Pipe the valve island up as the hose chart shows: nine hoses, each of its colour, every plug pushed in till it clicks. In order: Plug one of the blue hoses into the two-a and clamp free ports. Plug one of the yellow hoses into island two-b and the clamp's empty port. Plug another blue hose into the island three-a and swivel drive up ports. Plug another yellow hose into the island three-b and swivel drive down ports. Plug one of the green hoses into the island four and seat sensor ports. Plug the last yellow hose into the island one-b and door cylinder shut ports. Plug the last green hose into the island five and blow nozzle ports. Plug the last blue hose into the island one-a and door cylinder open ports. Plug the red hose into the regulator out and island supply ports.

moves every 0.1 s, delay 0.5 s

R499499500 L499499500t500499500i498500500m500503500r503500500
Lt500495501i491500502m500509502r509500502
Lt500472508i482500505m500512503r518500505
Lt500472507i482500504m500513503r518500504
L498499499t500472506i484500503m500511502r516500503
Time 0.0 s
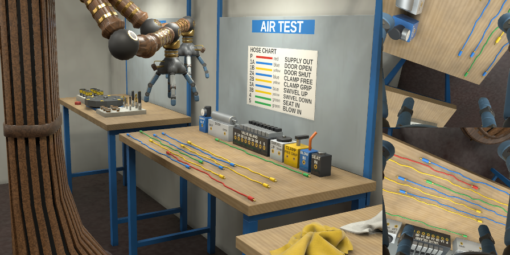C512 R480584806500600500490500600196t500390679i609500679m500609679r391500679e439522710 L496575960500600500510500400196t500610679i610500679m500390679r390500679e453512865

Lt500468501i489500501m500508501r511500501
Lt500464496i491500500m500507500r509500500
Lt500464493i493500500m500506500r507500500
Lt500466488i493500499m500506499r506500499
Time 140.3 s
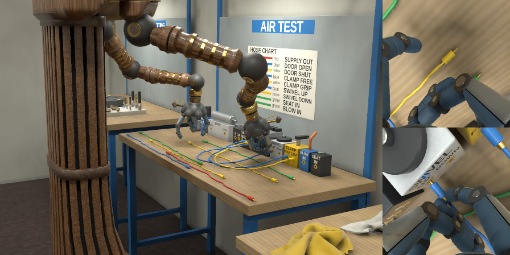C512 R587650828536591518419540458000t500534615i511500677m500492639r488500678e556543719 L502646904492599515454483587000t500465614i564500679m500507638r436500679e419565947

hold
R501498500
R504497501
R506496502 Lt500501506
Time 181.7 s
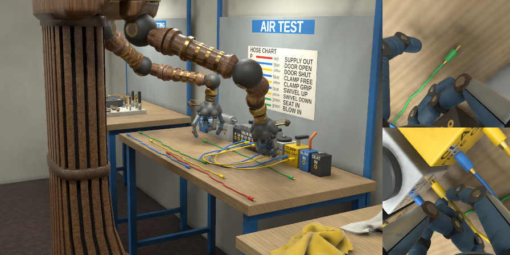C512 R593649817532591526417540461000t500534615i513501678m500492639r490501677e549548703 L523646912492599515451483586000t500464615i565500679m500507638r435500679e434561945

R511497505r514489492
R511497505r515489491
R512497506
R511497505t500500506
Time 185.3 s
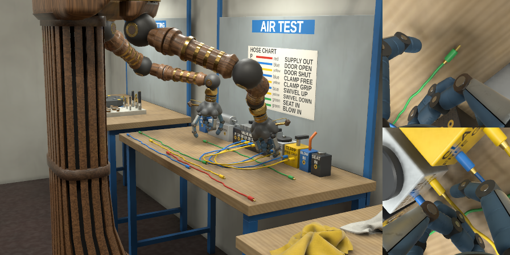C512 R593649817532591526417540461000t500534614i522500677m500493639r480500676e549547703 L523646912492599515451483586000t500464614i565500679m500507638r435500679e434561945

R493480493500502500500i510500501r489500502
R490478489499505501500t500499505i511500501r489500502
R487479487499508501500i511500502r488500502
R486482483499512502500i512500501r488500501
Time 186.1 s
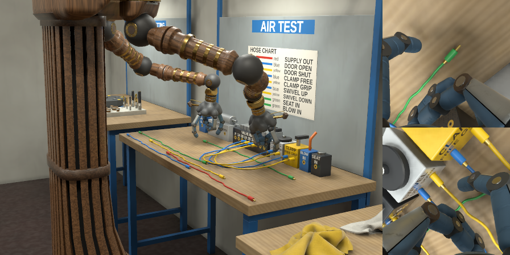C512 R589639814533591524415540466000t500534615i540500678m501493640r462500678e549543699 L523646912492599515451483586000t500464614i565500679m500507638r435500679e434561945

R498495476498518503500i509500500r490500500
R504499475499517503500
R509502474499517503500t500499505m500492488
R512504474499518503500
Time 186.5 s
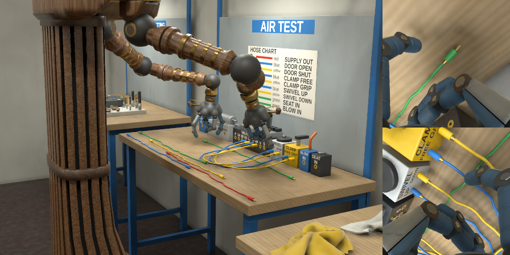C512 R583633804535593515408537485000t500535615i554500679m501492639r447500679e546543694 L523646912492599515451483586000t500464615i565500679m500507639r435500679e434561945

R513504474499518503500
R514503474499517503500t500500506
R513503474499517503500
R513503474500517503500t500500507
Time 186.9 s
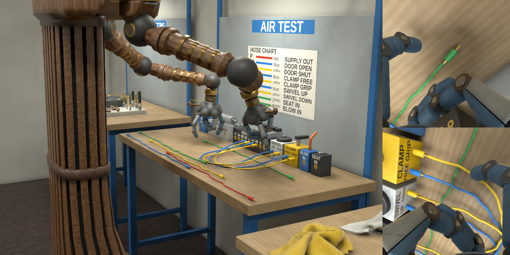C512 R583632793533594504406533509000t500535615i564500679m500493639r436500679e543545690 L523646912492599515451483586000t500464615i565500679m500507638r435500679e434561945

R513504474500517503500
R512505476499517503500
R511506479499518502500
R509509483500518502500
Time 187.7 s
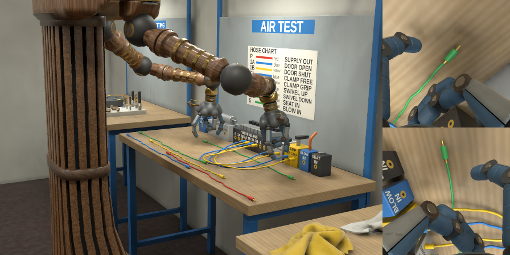C512 R595636770521597489421524557000t500535614i564500679m500492638r436500679e537550684 L523646912492598515451483586000t500464615i565500679m500507639r435500679e434561945

R504509491501513502500
R503507493500509501500
R502504496500506500500
hold
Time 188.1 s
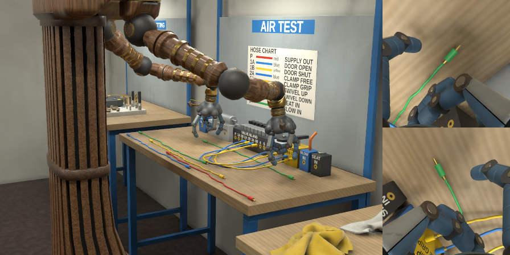C512 R598642763514598486439520576000t500535615i564500679m500492638r436500679e536554685 L523646912492598515451483586000t500464614i565500679m500507638r435500679e434561945

hold
hold
hold
R499504500500501500500t500499503m500499498 L500504500500499500500t500501502m500501498
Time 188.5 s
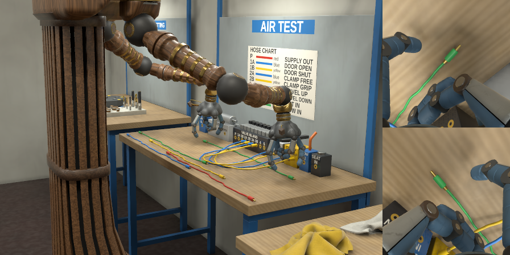C512 R600646760508598485452517586000t500535614i564500679m500492637r436500679e534558686 L523646912492598515451483586000t500464615i565500679m500507639r435500679e434561945

R500508501500502500500 L501509499500498500500e506502496
R501510502500503500500t500499502 L501511499500497500500t500501503m500501499
R500509502500503500500t500500501 L501510500
R499505501t500500501 L499506500500499500500t500501503
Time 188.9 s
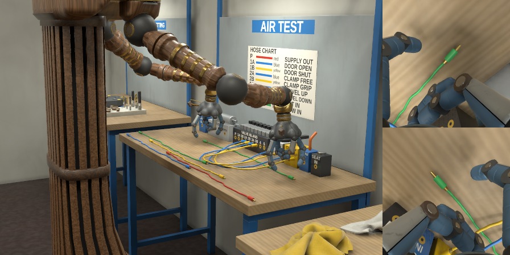C512 R600646760508598485454517587000t500535615i564500679m500492638r436500679e534559686 L523646912492598515451483586000t500464614i565500679m500507638r435500679e434561945

Lt500501502
Rt500500503m500499499
L499500499t500500501
Lt500500501i498500500m500501500r502500500
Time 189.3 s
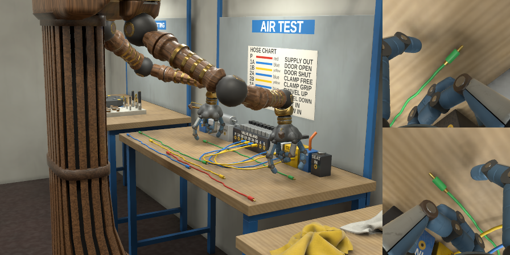C512 R601650760507599485457517589000t500535614i564500679m500492638r436500679e534560688 L524650912491598515449482584000t500465614i565500679m500506640r435500679e436561943

Rt500499502 Lt500501503i499500501m500501499r501500501
hold
R499499500t500500501 Li498500500r502500500
Lt500500501
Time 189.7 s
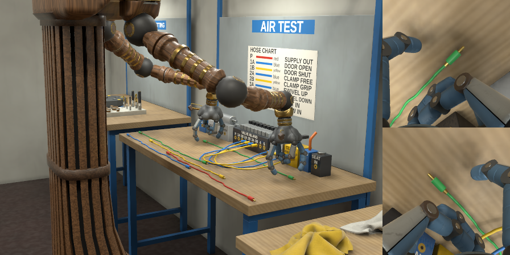C512 R600651760507599485457517589000t500535614i564500679m500493639r436500679e534561688 L524651912491598515448482584000t500465614i565500679m500506640r435500679e436562943

Rt500500502 Li498500500r502500500
Rt500499503 Lt500500501i498500500r502500500
Li498500500r502500500
Rt500500501 Lt500500503i498500500r502500500
Li498500500r502500500
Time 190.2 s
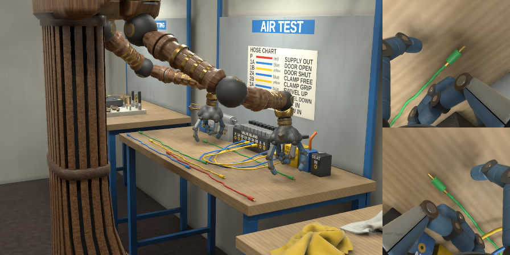C512 R601651760507599485457517589000t500534614i564500679m500493640r436500679e534561688 L524651911491598515448482584000t500465615i563500680m500506641r437500680e436562943

Rt500500501 Li498500500r502500500
Lt500501502i498500500r502500500
Rt500500503 Li498500500r502500500
Ri498500500m500499500r502500500 Lt500500501
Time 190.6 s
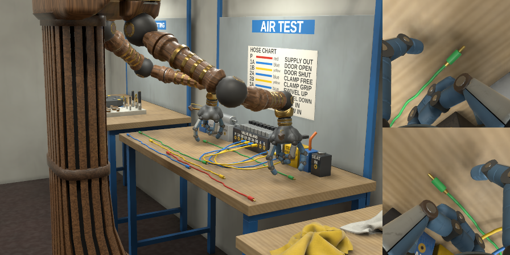C512 R601651760507599485457517589000t500534614i564500679m500493640r436500679e534561688 L524651911491598515448482584000t500465614i561500680m500506641r439500680e436562943

Ri499500500m500499498r501500500 Li498500500r502500500
Rt500499501m500499498 Lt500500503i498500500r502500500
Ri498500500r502500500 Li498500500r502500500
Rt500500501 Li498500500r502500500
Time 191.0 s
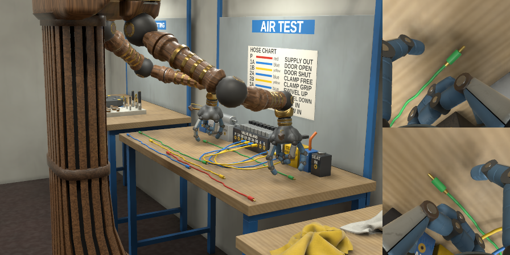C512 R601651760507599485457517589000t500535614i564500679m500493640r436500679e534561688 L524651911491598515448482584000t500465614i559500680m500506640r441500680e436562943

Ri498500500r502500500 Lt500501502i498500500r502500500
Rt500500503i498500500r502500500 Li498500500r502500500
Ri498500500r502500500 Li498500500r502500500
Ri498500500r502500500 Lt500501503i498500500r502500500
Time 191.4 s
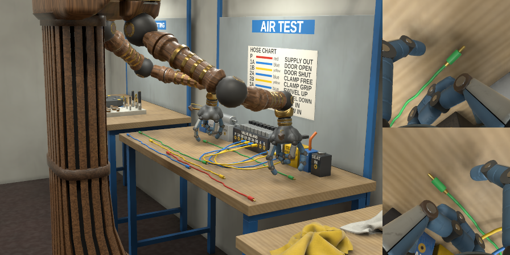C512 R601651760507599485457517589000t500535614i563500679m500493640r437500679e534561688 L524651911491598515448482584000t500465615i557500680m500506641r443500680e436562943

Rt500499502i498500500r502500500 Li498500500m500501499r502500500
Rt500500502i498500500r502500500 Li498500500r502500500
Rt500500501i498500500r502500500 Li498500500r502500500
Ri498500500r502500500 Li498500499r502500499
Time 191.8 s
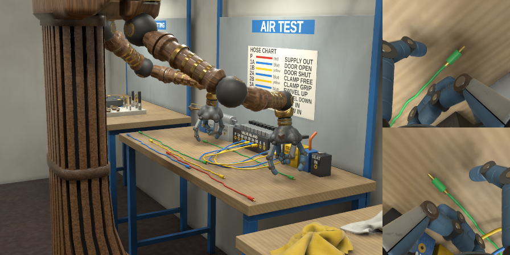C512 R601651760507599485457517589000t500535614i561500679m500494640r439500679e534561688 L524651911491598515448482584000t500466615i554500680m500506642r446500680e436562943

Rt500499508i488500498m500494492r512500498 L498500501t500500506i488500497m500506491r512500497
R499501500 L498504501t500501504m500506491
R499502500t500499507i488500497m500494491r512500497 L498509501i489500497r511500497
R499504500i489500497r511500497 L498510502i489500496m500506491r511500496
R499506499i489500496r511500496 L498509502i489500496r511500496
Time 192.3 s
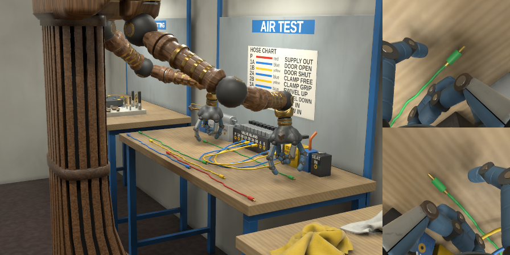C512 R601651760507599485457517589000t500535614i559500679m500494640r441500679e534561688 L524651911491598515448482584000t500466615i552500679m500506642r448500680e436562943

R499507499t500499504i489500496m500494491r511500496 L498509502t500500505i489500496m500506492r511500496
R500507499i489500496r511500496 L498509502i489500495m500506491r511500495
R500508498t500499504i489500496r511500496 L498510502t500500506i490500495r510500495
R499509498i490500495r510500495 L498510501i490500494r510500494
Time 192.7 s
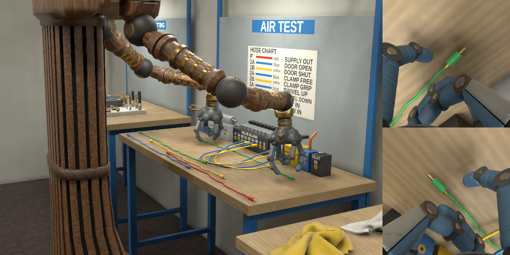C512 R601652760507599485457517589000t500535615i547500677m500494640r452500677e534562689 L523653912491598515448482584000t500466615i541500677m500506641r459500677e436563942

R500510498t500499505i490500495r510500495 L497510501i490500494r510500494
R500509499t500500506i490500495m500494492r510500495 L497509501t500501504i491499494r510500494
R500507500t500500507i490500494r510500494 L498508501t500501503i491499493m500506491r509500493
R499507500i491500494r509500494 Li491499493r509499493
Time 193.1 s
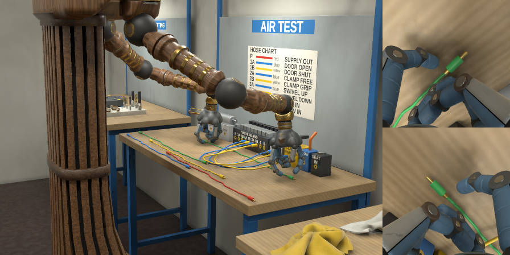C512 R601655760507599485457517589000t500535615i534500673m500494640r466500673e533563689 L523658913491598515448482584000t500466615i528500671m500507639r472500671e435565941

R499506499i491500494r509500494 Lt500501504i492499493r509499493
R499504499t500499503i491501493m500494491r509500493 Lt500500505i494499495r508499494
Ri492501493r508500493
R498502500i492501493r508500493
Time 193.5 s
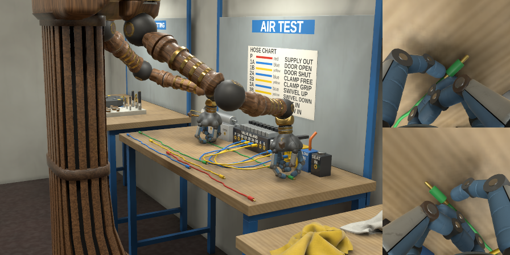C512 R601659759507599485457517589000t500535615i521500666m500493639r478500666e533565690 L523660913491598515448482584000t500465615i514500662m500507640r486500662e435567941

Rt500499504i492501493r508501493 L498500500t500500507
L498498500
R498499500 L499495500t500501504
R498496500 L499491500
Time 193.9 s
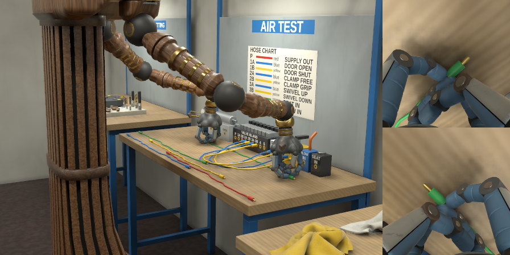C512 R602661759507599485457517589000t500535615i512500659m500494639r488500659e532566691 L523661913491598515448483584000t500466615i512500659m500507639r489500659e435567941

R498493500 L499487500r507500495
R498490500e505493501 L499484499e504491504
R498487500 L499481500t500501505r506500495
R499483500 L499480501t500500506
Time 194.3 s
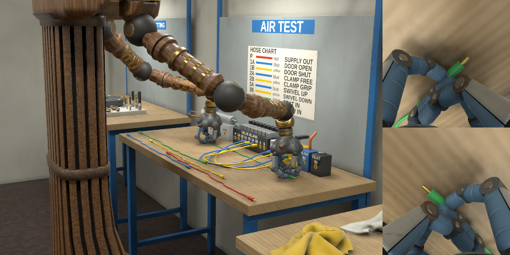C512 R602661758507599485457517589000t500534615i512500657m500493639r488500658e532566691 L523661913491598515448483584000t500465615i512499659m500506640r489500659e435567941

R499480500 L499487501
R499480501 L498496500
R499487500
hold
